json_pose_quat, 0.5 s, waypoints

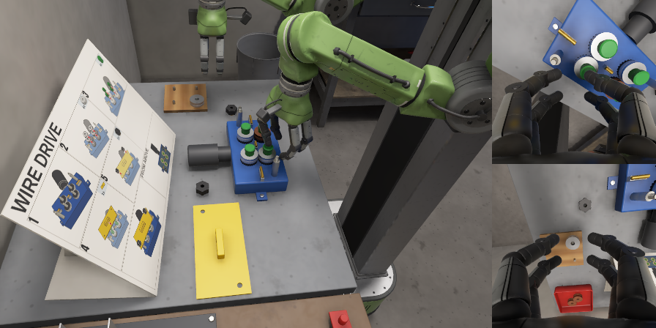R 453 -144 140, 0 1 -100, 7 100 1, 38, tips 18 -27 146, 18 27 147, -18 27 146, -18 -27 146. L 318 111 93, 3 -1 -100, 57 -82 2, 29, tips 18 21 144, 18 -25 147, -18 -24 146, -18 24 147. Base. Camera 498 650 635, -13 -66 -74, -99 13 6
{"right": {"position": [0.453, -0.144, 0.140], "rotation": [0.002, 0.037, 0.999, 0.003], "gripper": 0.038, "thumb": [0.018, -0.027, 0.146], "index": [0.018, 0.027, 0.147], "middle": [-0.018, 0.027, 0.146], "ring": [-0.018, -0.027, 0.146]}, "left": {"position": [0.318, 0.111, 0.093], "rotation": [0.007, 0.955, 0.297, 0.015], "gripper": 0.029, "thumb": [0.018, 0.021, 0.144], "index": [0.018, -0.025, 0.147], "middle": [-0.018, -0.024, 0.146], "ring": [-0.018, 0.024, 0.147]}, "base": [0.000, 0.000, 0.000]}

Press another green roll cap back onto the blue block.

{"right": {"position": [0.455, -0.143, 0.140], "rotation": [0.001, 0.037, 0.999, 0.002], "ring": [-0.018, -0.028, 0.146]}, "left": {"position": [0.316, 0.113, 0.104], "rotation": [-0.004, 0.956, 0.294, 0.003], "gripper": 0.037, "thumb": [0.019, 0.028, 0.148], "index": [0.018, -0.025, 0.146]}}
